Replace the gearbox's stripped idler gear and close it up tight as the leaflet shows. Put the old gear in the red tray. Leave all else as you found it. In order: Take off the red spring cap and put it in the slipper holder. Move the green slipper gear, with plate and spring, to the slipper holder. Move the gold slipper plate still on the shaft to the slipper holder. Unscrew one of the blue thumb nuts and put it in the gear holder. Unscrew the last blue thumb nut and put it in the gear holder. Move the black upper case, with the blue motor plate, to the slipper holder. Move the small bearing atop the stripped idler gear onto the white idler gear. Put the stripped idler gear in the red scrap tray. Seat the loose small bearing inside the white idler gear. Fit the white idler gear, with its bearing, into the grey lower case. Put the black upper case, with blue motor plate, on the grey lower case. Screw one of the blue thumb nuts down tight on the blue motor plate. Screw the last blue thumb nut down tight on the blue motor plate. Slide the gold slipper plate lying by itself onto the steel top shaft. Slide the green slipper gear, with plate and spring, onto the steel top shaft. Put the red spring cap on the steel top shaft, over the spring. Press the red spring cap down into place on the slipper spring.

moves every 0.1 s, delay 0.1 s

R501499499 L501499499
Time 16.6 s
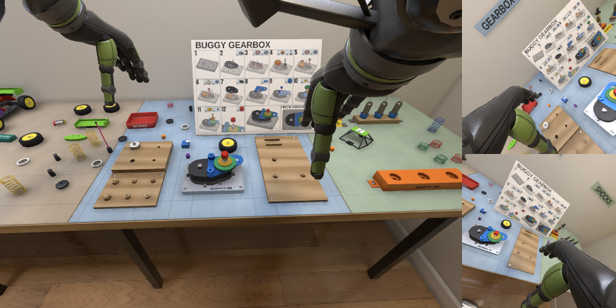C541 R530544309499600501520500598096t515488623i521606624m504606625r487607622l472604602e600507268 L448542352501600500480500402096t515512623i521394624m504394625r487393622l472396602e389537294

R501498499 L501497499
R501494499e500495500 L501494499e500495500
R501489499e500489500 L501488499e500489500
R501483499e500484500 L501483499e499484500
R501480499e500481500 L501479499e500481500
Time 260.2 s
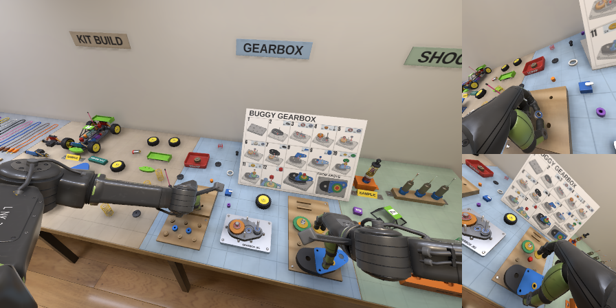C541 R560628312500600500520500598084t515497625i524596625m506597625r490540566l479539560e625558262 L469654361509599511531507405006t518468606i518438608m507455565r490458557l478459552e407573310

L499496499498499507500t499507500i499493499m500501503r500500502l500500502
L499496499498500507500t499504501i499495500m500501505r501502503l500501504
Lt499501500m500500506r500502506l500501503
L499498499499500502500m500500505r500501505
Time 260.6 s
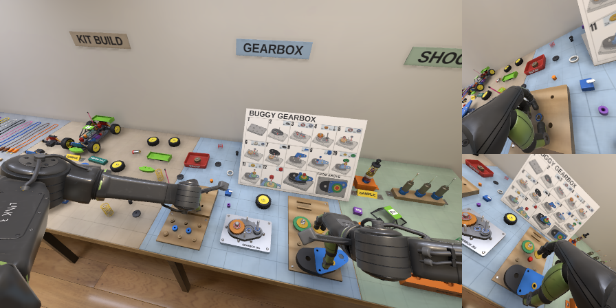C541 R560628312500600500520500598084t515497625i524596625m506597625r490540566l479539560e624558262 L468653361499600507531507405015t518475606i517432608m507456568r490459559l478460554e410571312

Lm500500504r500500504l500500502
hold
Lr500500502
Ll501500502
Lm500500501
hold
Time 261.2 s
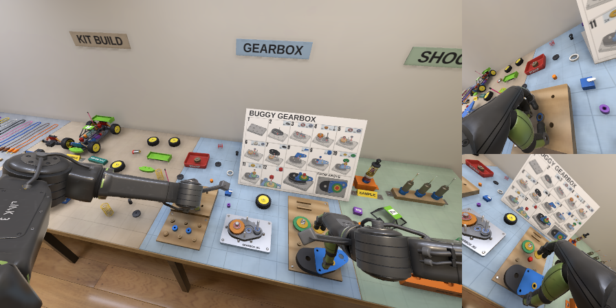C541 R560628312500600500520500598084t515497625i524596625m506597625r490540566l479539560e625558262 L468653361498600506531507405015t517474606i517432608m507456574r490460566l479460559e411571313

Ll500501501
L500500498
L499502498
L498502498
L498502498501499500500
L499503498
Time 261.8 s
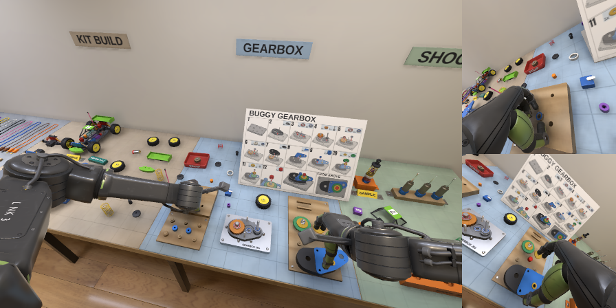C541 R560628312500600500520500598084t515497625i524596625m506597625r490540566l479539560e624558262 L468653360498600506531507405015t517474606i517432608m507456574r490460566l478461560e410571312

L500505499
L500499499
Lt501501502
hold
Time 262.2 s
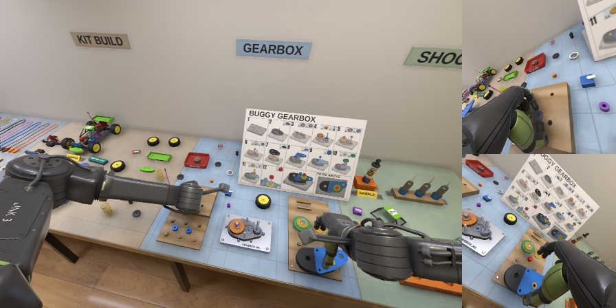C541 R560628312500600500520500598084t515497625i524596625m506597625r490540566l479539560e624558262 L467654360498600507532507405014t517473605i517432608m507456574r490460566l478461560e411572313

L499499500
hold
hold
Lt500495500i500505500
hold
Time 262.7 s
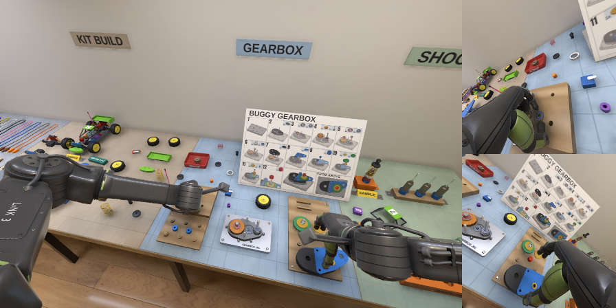C541 R560628312500600500520500598084t515497625i524596625m506597625r490540566l479539560e624558262 L467654360498600507532507405014t517473607i517433608m507456574r490460566l478461560e410572312

Li501505500
Lt500498500i501505500
Li501505500
Lt500498500i500505500
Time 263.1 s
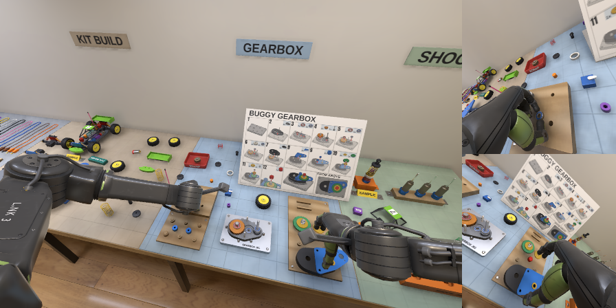C541 R560628312500600500520500598084t515497625i524596625m506597625r490540566l479539560e624558262 L467654360498600507532507405006t517469607i518439608m507456574r490460566l478461560e410572312

Lt500501499i500501499
Lt500499499i500503498m500500498r500500498l501500499
L500500499t501496498i501504497m500500497r500500497l501500497
Lm500500497r500500497
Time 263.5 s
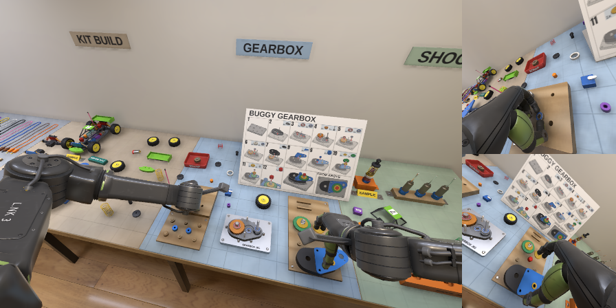C541 R560628312500600500520500598084t515497625i524596625m506597625r490540566l479539560e625558262 L467654360498600507532507405006t518469606i518440608m507456573r490460565l479461558e411572312

Lt500495498i501506498m500500497r500500497l501500497
L500500499m500500497r500500497
Lm500500497r500500497l501499498
Lm500500497r500500497l500500498
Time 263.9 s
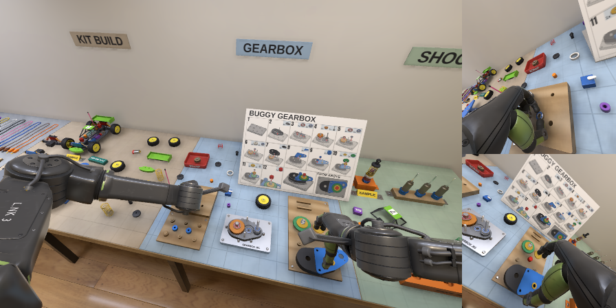C541 R560628312500600500520500598084t515497625i524596625m506597625r490540566l479539560e624558262 L467654360498600507532508405005t518468606i518440608m507456569r490460561l479461555e411572312

hold
Lm500500497r500499497l500500498
hold
Lm500500497l500499498
L499500499
Lm500499498r500499499l500499499
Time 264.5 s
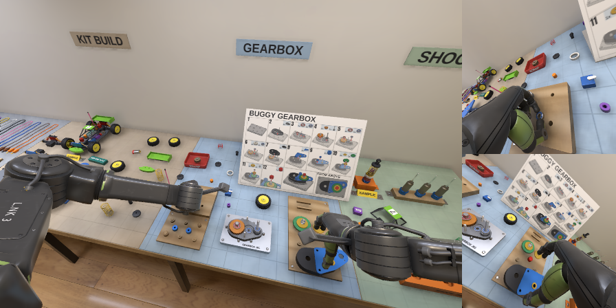C541 R560628312500600500520500598084t515497625i524596625m506597625r490540566l479539560e624558262 L467654360498600507532507405005t518468607i518440608m507456563r490459557l478460552e411572312

hold
hold
L500496499i501507497r499499499l500499499
L499492499
L499489501500501499500
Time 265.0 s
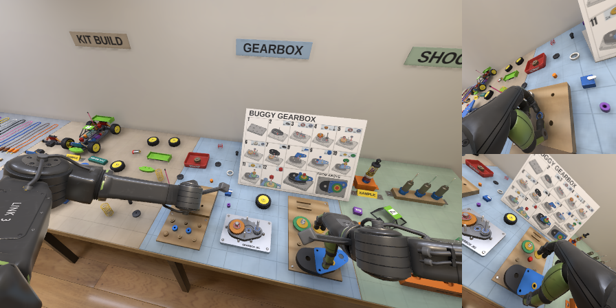C541 R560628312500600500520500598084t515497625i524596625m506597625r490540566l479539560e624558262 L467653360498600507532507405005t518468607i518440608m507455563r490458556l478459551e410572312

L498487502
L495485506500498500500
L491485510500496500500
L487489517500491500500
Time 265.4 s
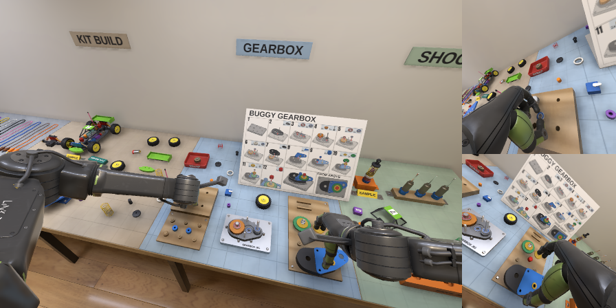C541 R560628312500600500520500598084t515497625i524596625m506597625r490540566l479539560e625558262 L466648362498600507533507406005t518468607i518440608m507455563r490458556l478458551e409569312

L483494522500487500500
L484498522500486500500
L486499518500488500500
L490499512500492500500
